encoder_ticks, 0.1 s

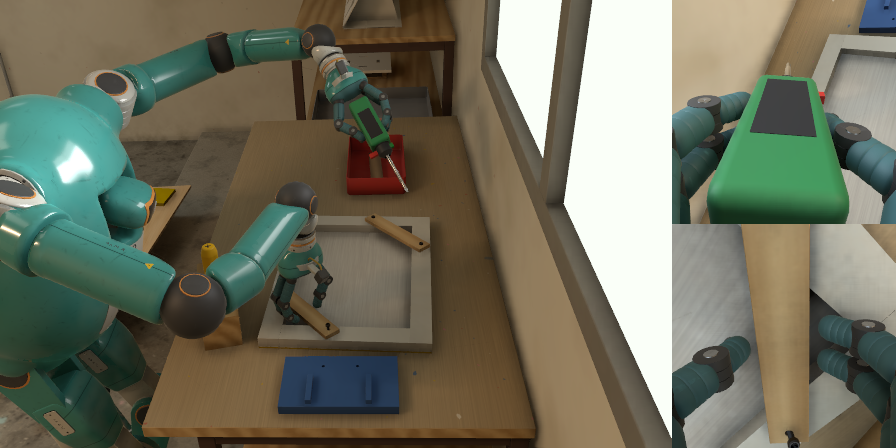R joints 82 38 -62 96 -105 93 31, 471 -57 38, -1 1 -100, -77 -64 0, 41, tips 0 -30 145, 12 29 147, -12 29 146. L joints 79 78 -45 96 -69 50 -140, 605 189 296, 47 -67 -57, -88 -30 -38, 35, tips 0 27 144, 12 -26 146, -12 -26 146. Torso joints 448. Base. Camera 623 -1105 870, -7 85 -52, 100 5 -5
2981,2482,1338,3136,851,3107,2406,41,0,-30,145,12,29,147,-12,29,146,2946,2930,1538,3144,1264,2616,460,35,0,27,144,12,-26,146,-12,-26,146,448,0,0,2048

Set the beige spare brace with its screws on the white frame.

2980,2482,1338,3137,851,3107,2406,32,0,-25,145,12,24,147,-12,24,146,2946,2931,1538,3144,1264,2616,460,20,0,-7,130,12,2,135,-12,2,135,448,0,0,2048
